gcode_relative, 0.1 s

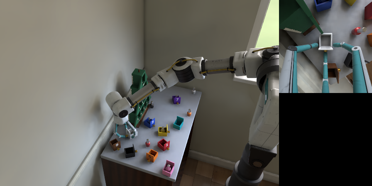R 644 -88 804, -10 -15 -98, -43 90 -9, 47, tips 0 -38 199, 32 19 200, -13 7 199. Base. Camera 210 758 1912, 29 -71 -64, -93 -37 -1

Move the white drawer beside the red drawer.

G91 G1 X0.0 Y0.0 Z0.0 A0.0 B0.0 C0.0 S43.3
M100 (thumb) 0.0 5.6 0.0
M100 (index) -6.6 -4.1 0.0
